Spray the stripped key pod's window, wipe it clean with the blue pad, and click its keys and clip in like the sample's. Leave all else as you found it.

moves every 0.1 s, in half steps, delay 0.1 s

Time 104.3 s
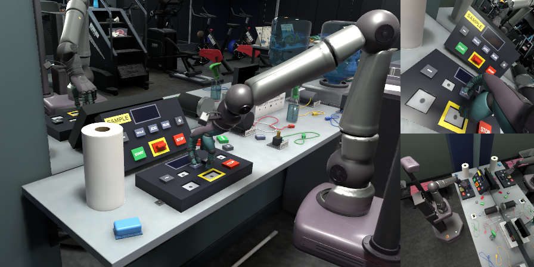C521 R505614483504600496429505571034t515522624i524571625m507571625r490540566l479540559e601516465

R544470605502512500500i500501500m500501500
R554488630504516502500m500498499
R557496640504518504500i499498499
R559500642504518504500
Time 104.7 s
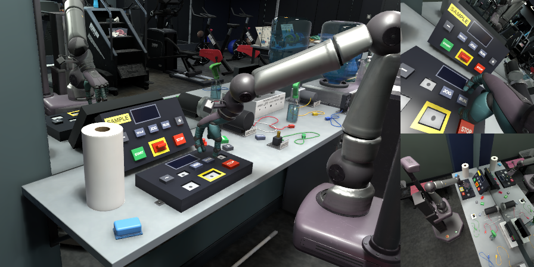C521 R511609496504600496434505575041t515520624i524575626m507576626r490540566l479540559e605516459

R559500642504518504500
R559500642504516502500
R559500642504516502500
R554502632504516502500
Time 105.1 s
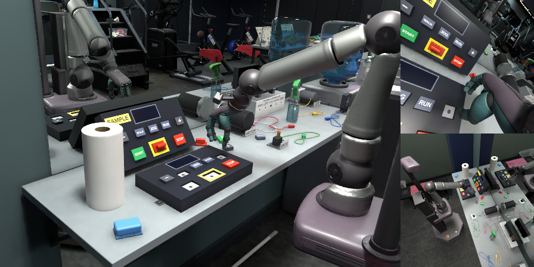C521 R519609519502600498441503581040t515520624i524574625m507575625r490540566l479540559e604516459

R549502615504514504500
R537502585504510502500
R527504558502508502500
R517506537
